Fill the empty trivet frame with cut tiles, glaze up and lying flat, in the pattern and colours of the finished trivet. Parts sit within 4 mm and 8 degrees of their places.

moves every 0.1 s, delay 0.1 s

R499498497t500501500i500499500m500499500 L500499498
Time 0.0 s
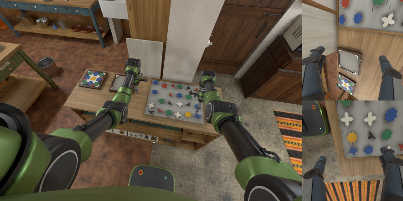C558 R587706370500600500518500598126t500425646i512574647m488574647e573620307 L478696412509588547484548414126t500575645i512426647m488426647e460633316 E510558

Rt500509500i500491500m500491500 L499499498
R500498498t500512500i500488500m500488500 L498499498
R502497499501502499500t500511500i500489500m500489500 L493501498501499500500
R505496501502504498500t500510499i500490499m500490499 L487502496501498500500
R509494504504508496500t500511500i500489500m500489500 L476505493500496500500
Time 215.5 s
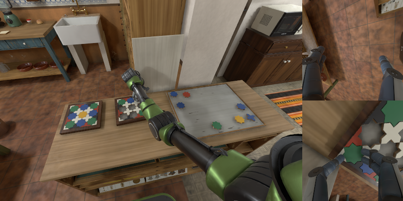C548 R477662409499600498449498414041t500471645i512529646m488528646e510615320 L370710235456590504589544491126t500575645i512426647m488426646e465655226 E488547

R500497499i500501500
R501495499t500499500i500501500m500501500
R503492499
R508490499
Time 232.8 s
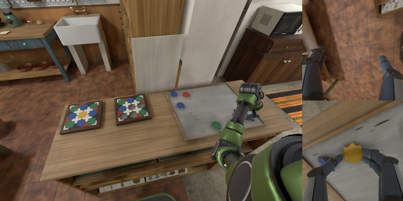C548 R639663365499600500401499512046t500468646i512531647m488531647e579639299 L370710235456590504589544491126t500575645i512426647m488426646e464655226 E488547

Rt500505500i500495500
Rt500503499i500498499m500498499
Rt500508497i500494498m500494498
Rt500512496i500490497m500490497
R499498499i500491498m500491498
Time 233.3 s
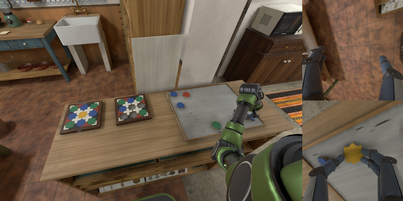C548 R639664365499600501401499512037t500473645i512528646m488526646e579639299 L370710236456590504589544491126t500575645i512426647m488426646e464655226 E488547

R499491499t500511497i500490498
R499483499t500507499i500493499m500494499
R497478500
R491478500500499500500
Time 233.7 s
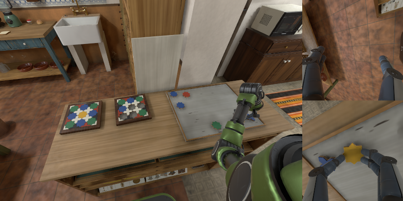C548 R639662365499600501401499512037t500473645i512528646m488526647e579639300 L370710235456590504589544491126t500575645i512426647m488426646e464655226 E488547

R478483502500497500500i500494498
R464488504500494500500t500507498
R445493507500490500500t500506499i500495499m500495499
R431496509500487500500
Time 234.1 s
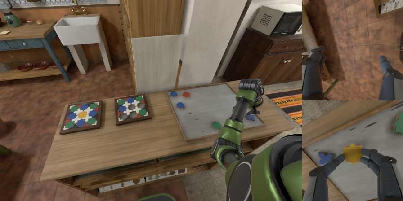C548 R633656366499600501400499510037t500472645i512528646m488526647e577639301 L370710236456590504589544491126t500575645i512426647m488426646e464655226 E488547

R420498510500485500500
R416499511500484500500
R414500511499483501500t500507498
R413500511499483501500i500494499
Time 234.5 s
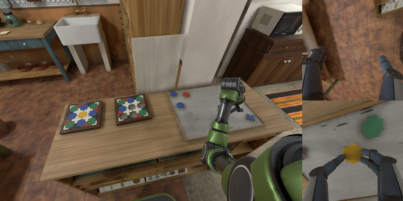C548 R609655370499600501400499494037t500472645i512528647m488526647e566643299 L370710235456590504589544491126t500575645i512426647m488426646e464655226 E488547

R413500511500482501500m500494498
R413500512500482501500
R413499512500481501500
R413499511500481501500
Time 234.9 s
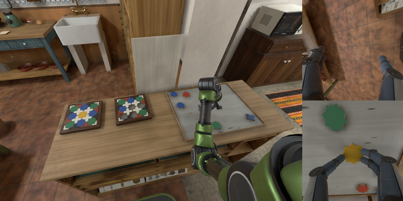C548 R580655374499600500404499473037t500473645i512528647m488526647e555646297 L370710235456590504589544491126t500575645i512426647m488426646e464655226 E488547

R413499511500481500500
R413500511500481500500
R413500512500481501500t500508498
R413500512500482501500
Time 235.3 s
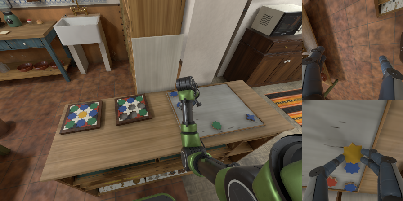C548 R552656378500600499412500453037t500473645i512528647m488526646e544646297 L370710235456590504589544491126t500575645i512426647m488426646e465655226 E488547

R413499512500482501500
R413499511500483501500
R413499511500483501500
R413499511500484501500
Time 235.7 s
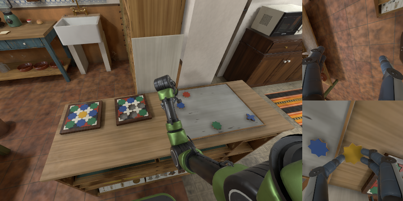C548 R523656382500600499423499436037t500473645i512528647m488526646e533643300 L370710235456590504589544491126t500575645i512426647m488426646e465655226 E488547

R414499511501485501500
R414499512501486501500
R416501511501487501500
R420502511500488501500
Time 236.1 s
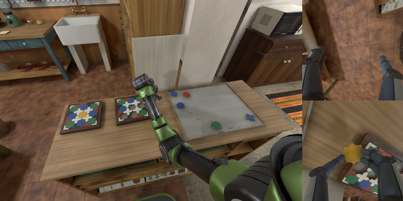C548 R494656386500600499436499423037t500473645i512528647m488526646e520636304 L370710235456590504589544491126t500575645i512426647m488426646e465655226 E488547

R432504509500490501500
R446504507500492501500
R465504504501495501500
R481502502
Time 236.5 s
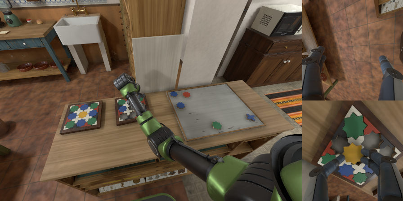C548 R470657389500600498446498416037t500473645i512528647m488526646e508627309 L370710235456590504589544491126t500575645i512426647m488426646e465655226 E488547

R493501501
Rt500505499i500496499m500496499
hold
hold
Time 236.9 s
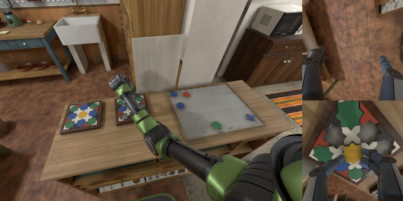C548 R464658390500600499448499415037t500473645i512528647m488526646e506624309 L370710235456590504589544491126t500575645i512426647m488426646e465655226 E488547

hold
hold
R502499500
hold
hold
R502499499
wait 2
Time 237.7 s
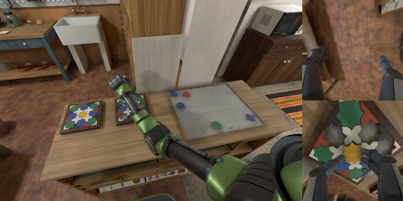C548 R465658390499600499448499415037t500473645i512528647m488526646e506624309 L370710235456590504589544491126t500575645i512426647m488426646e465655226 E488547

hold
R500502498500499500500
R500505498500498500500
R500508498
R500508499
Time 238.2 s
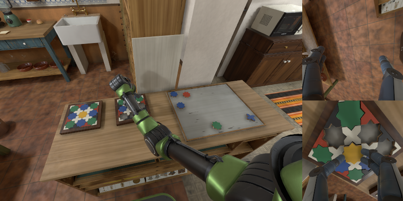C548 R465659390499600499449499414037t500473645i512528647m488526646e506625309 L370710235456590504589544491126t500575645i512426647m488426646e465655226 E488547

R500507499
R501506499
R501504499
hold
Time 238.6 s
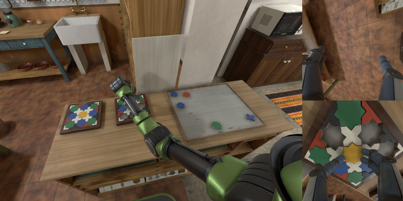C548 R465662390500600499449499414037t500473645i512528647m488526646e506626308 L370710235456590504589544491126t500575645i512426647m488426646e465655226 E488547

R501501499
hold
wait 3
Rt500503499i500498499m500498499
Rt500499500i500500499m500502500
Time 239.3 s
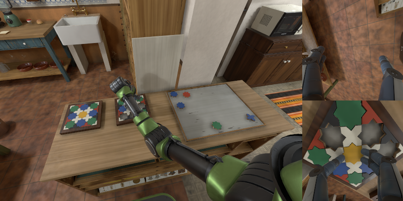C548 R465663390500600499449499414037t500473645i512528647m488526646e507626308 L370710235456590504589544491126t500575645i512426647m488426646e465655226 E488547

Rt500496500i500502500m500504500
Ri500502500
hold
hold
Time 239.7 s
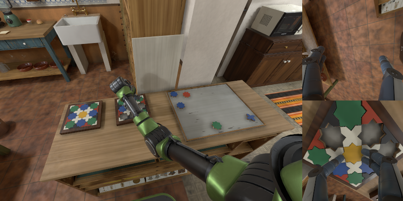C548 R465663390500600499449499414042t500470645i512529646m488529646e507626308 L370710235456590504589544491126t500575645i512426647m488426646e465655226 E488547

R501497499
R501494500t500499500i500502500m500502500
R503491501
R508489502500501500500
R521488507500504500500
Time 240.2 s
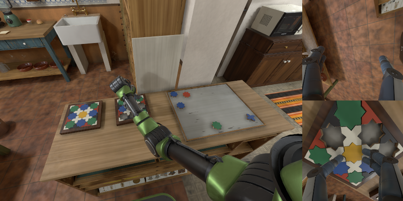C548 R465661390499600499449499414045t500468645i512531646m488531646e506626308 L370710235456590504589544491126t500575645i512426647m488426646e465655226 E488547

R535488514500507500500
R555490522500510500500
R571492529500513500500
R584495534500516500500
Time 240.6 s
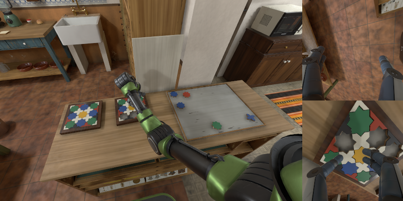C548 R474658394499600499444499417046t500468645i512531646m488531646e510626311 L370710235456590504589544491126t500575645i512426647m488426646e465655226 E488547

R590497537500517500500
R593498538500518500500
R593499538500517500500
R592500537500517500500
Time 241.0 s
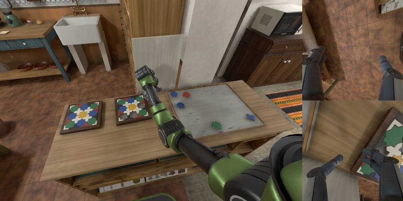C548 R502657406499600499429498429046t500468645i512531646m488531646e522625318 L370710235456590504589544491126t500575645i512426647m488426646e465655226 E488547

R587501535501516500500
R575502530501513500500
R559502524501510499500
R539501515501507499500
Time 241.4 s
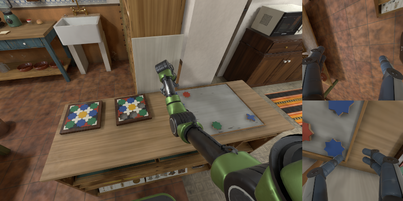C548 R531657418498600499418498443046t500468645i512531646m488531646e534619326 L370710235456590504589544491126t500575645i512426647m488426646e465655226 E488547

R523501508
hold
R504500501
hold
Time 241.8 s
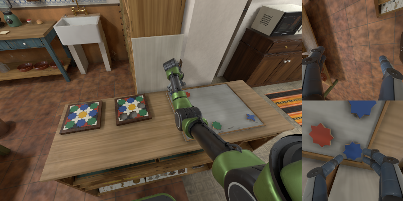C548 R541658423499600499414498448046t500468645i512531646m488531646e538616329 L370710235456590504589544491126t500575645i512426647m488426646e465655226 E488547

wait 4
R499499498
hold
hold
R499499499
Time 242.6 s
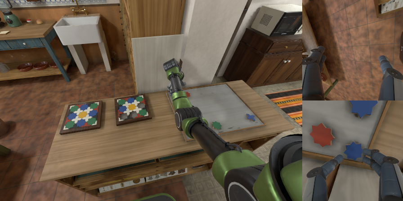C548 R542658423499600500414499448046t500468645i512531646m488531646e538616329 L370710235456590504589544491126t500575645i512426647m488426646e465655226 E488547

hold
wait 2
R500507499
R500514499499501501500
R500517499
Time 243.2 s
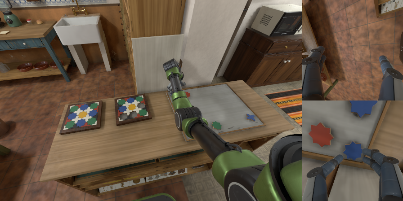C548 R541659423499600500414499448046t500468645i512531646m488531646e538616329 L370710235456590504589544491126t500575645i512426647m488426646e465655226 E488547

R500512499
R501507499
R501503499t500503500i500496500m500496500
Rt500504500
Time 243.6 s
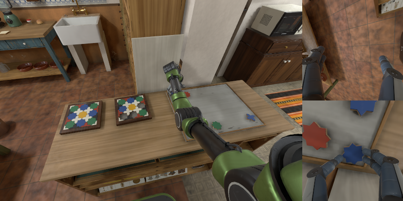C548 R541663423498600499414497449046t500468645i512531646m488531646e538616329 L370710235456590504589544491126t500575645i512426647m488426646e465655226 E488547

R500500499i500495500m500495500
Rt500501500i500499500m500499500
Rt500509498i500493499m500493499
Rt500517495i500487497m500487497
R500499499t500518494i500485496m500485496
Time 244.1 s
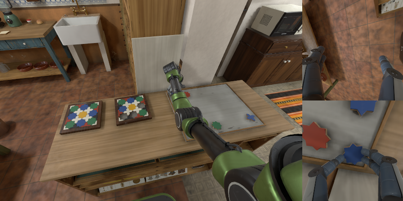C548 R541664423498600499414498449039t500472645i512528647m488528647e539616329 L370710235456590504589544491126t500575645i512426647m488426646e465655226 E488547

R500492499t500515495i500487496m500487496
R500484499t500514496i500488497m500488497
R497478497500499500500t500513496i500489497m500489497
R492478495500498500500t500512496m500490497
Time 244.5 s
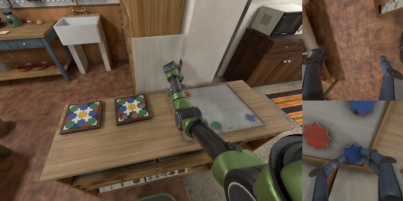C548 R541662423498600498414497449037t500473644i512528647m488528647e538615329 L370710235456590504589544491126t500575645i512426647m488426646e465655226 E488547

R479482488500495500500t500511497i500490497
R463487482500492500500
R444493473500488500500
R429496466500484500500m500491498
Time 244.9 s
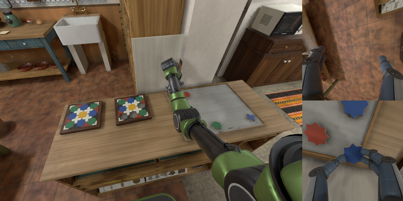C548 R535656420498600499416498445037t500473644i512528646m488527646e536618328 L370710235456590504589544491126t500575645i512426647m488426646e465655226 E488547

R419498460500482500500
R414499457500480500500
R414500458500480500500
R418502459500480500500
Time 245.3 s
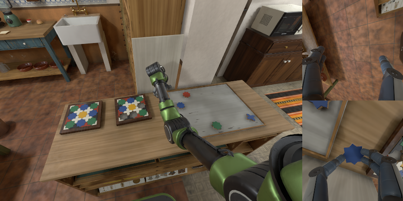C548 R510655408499600499428498430037t500473644i512528646m488527646e525625319 L370710235456590504589544491126t500575645i512426647m488426646e465655226 E488547

R430504465500483501500
R444505472499486501500
R464504481499491501500
R479502489
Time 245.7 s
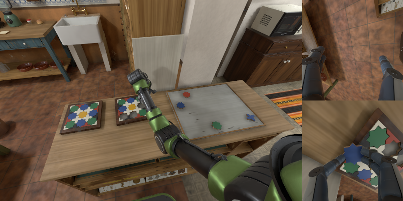C548 R486656397499600499444498417037t500473644i512528646m488527646e516629311 L370710235456590504589544491126t500575645i512426647m488426646e465655226 E488547

R491501494
hold
hold
hold
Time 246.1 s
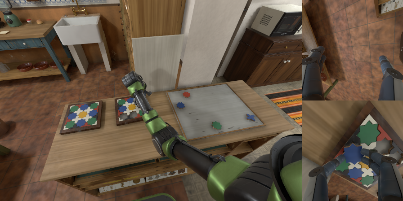C548 R480657394499600498448498415037t500473644i512528646m488527646e514629310 L370710235456590504589544491126t500575645i512426647m488426646e465655226 E488547

hold
hold
R501499500
R502499500
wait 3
R500504499501499500500
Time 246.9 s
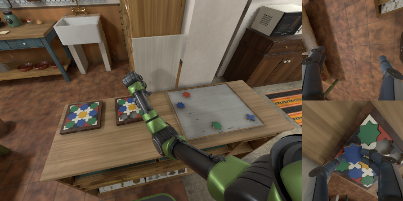C548 R480657394499600498448497415037t500473644i512528646m488527646e514629310 L370710235456590504589544491126t500575645i512426647m488426646e465655226 E488547

R500509500
R500511500501499499500
R500510499
R501508499
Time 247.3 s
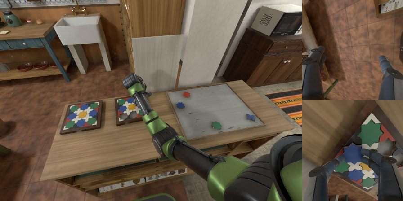C548 R480660394499600499448498414037t500473644i512528646m488527646e514630309 L370710235456590504589544491126t500575645i512426647m488426646e465655226 E488547

R501505499
R501503499
R501502499
hold
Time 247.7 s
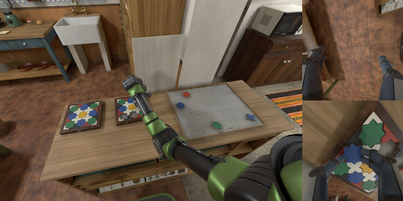C548 R480662394500600499449499414037t500473644i512528646m488527646e514630309 L370710235456590504589544491126t500575645i512426647m488426646e465655226 E488547

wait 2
Rt500510497i500491498
Rt500507498i500494498m500494498
Rt500501500i500499499m500499499
Rt500496501i500502500m500502500
